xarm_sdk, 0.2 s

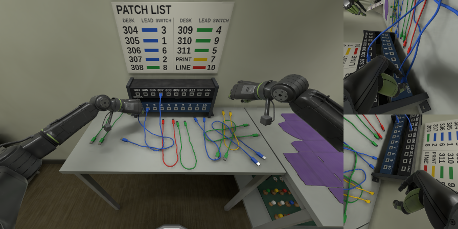R 592 -303 1011, 62 -33 -71, 47 88 0, 15, tips 15 25 125, 15 67 126, 6 43 74, -10 40 66, -22 39 60. L 649 182 885, 68 -1 -74, 0 100 -1, 2, tips 15 -34 124, 16 -57 125, 7 -45 63, -10 -43 56, -22 -42 51. Base. Head 0 42. Camera 107 -1 1351, 75 0 -67, 0 -100 0
right.set_servo_cartesian([592.1, -303.1, 1010.5, -179.8, 44.8, 152.3])
right.set_gripper_position(131)
right.move_thumb(15.2, 25.4, 124.7)
right.move_index(15.3, 67.1, 125.6)
right.move_middle(5.9, 43.4, 74.4)
right.move_ring(-9.9, 40.1, 66.4)
right.move_little(-21.6, 38.8, 59.9)
left.set_servo_cartesian([648.8, 182.0, 885.2, -179.0, 42.6, -179.5])
left.set_gripper_position(18)
left.move_thumb(14.9, -34.2, 123.9)
left.move_index(15.9, -57.4, 125.0)
left.move_middle(6.7, -45.0, 63.0)
left.move_ring(-10.2, -42.6, 55.8)
left.move_little(-21.8, -41.7, 51.1)
base.move(0.0, 0.0, 0.0)
head.move(0.0, 41.6)

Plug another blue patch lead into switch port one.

right.set_servo_cartesian([591.9, -303.1, 1010.7, -179.9, 44.9, 152.3])
right.set_gripper_position(132)
right.move_thumb(15.3, 25.5, 124.7)
right.move_index(15.5, 67.8, 125.5)
right.move_middle(5.8, 43.3, 75.0)
right.move_ring(-9.9, 40.2, 67.0)
right.move_little(-21.4, 38.8, 59.9)
left.set_servo_cartesian([654.8, 178.8, 885.0, -179.0, 42.6, -179.6])
left.set_gripper_position(0)
left.move_thumb(17.9, -51.2, 117.9)
left.move_index(18.9, -41.4, 119.0)
left.move_middle(6.7, -45.0, 62.8)
left.move_ring(-10.3, -42.8, 55.3)
left.move_little(-21.4, -41.7, 51.2)
